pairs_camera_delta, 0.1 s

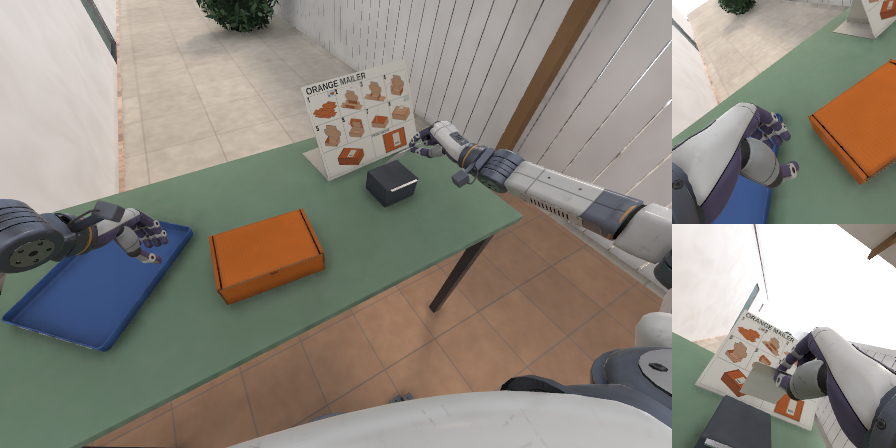R 206 -204 715, -51 -1 86, -32 -93 -20, 0, tips 15 42 123, 16 54 124, 6 44 67, -10 42 59, -21 40 54. L -364 51 552, 25 60 76, 23 73 -65, 31, tips 15 -23 124, 21 -70 125, 4 -70 125, -13 -71 121, -27 -73 109. Base. Head -13 50. Camera 1410, 0 -64 -77

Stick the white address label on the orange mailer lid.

R: position x=-46 y=+23 z=-16 rotation rx=+0.5 ry=-0.1 rz=+0.7 thumb thumb_x=+1 thumb_y=+2 thumb_z=-1 index index_x=+0 index_y=-3 index_z=-1 middle middle_x=+0 middle_y=+0 middle_z=+0 ring ring_x=-1 ring_y=+0 ring_z=+1 little little_x=+1 little_y=+0 little_z=+0 | L: position x=+0 y=+0 z=+0 grip=+1 thumb thumb_x=+0 thumb_y=+0 thumb_z=+0 index index_x=+0 index_y=+0 index_z=+0 middle middle_x=+0 middle_y=+0 middle_z=+0 ring ring_x=+0 ring_y=+0 ring_z=+0 little little_x=+0 little_y=+0 little_z=+0 | base forward=+0 left=+0 turn_left=+0.0
